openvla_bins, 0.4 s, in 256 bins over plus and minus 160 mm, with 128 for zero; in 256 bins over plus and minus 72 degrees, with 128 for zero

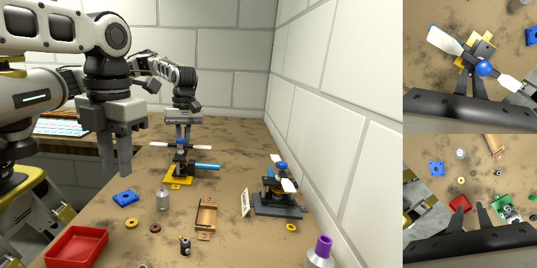R -147 56 397, -3 94 33, 89 18 -43, 29. L -58 37 712, -4 97 24, -97 2 -24, 12. Base. Camera 1210, 3 -94 -33

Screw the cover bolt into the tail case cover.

128 128 128 128 128 128 68 128 128 128 128 127 128 1 128 128 128
